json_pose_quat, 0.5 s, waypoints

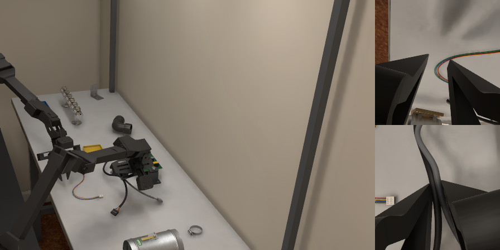R 509 -131 62, -12 50 -86, 99 16 -5, 10. L 323 -32 42, 8 -49 -87, 99 15 1, 20. Camera -36 -1587 1060, 42 79 -44, 90 -43 9
{"right": {"position": [0.509, -0.131, 0.062], "rotation": [0.217, -0.630, -0.730, -0.153], "gripper": 0.010}, "left": {"position": [0.323, -0.032, 0.042], "rotation": [0.197, 0.631, 0.732, -0.166], "gripper": 0.020}}

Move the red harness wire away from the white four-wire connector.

{"right": {"gripper": 0.001}, "left": {"position": [0.339, -0.116, 0.040], "rotation": [0.233, 0.423, 0.868, -0.113]}}
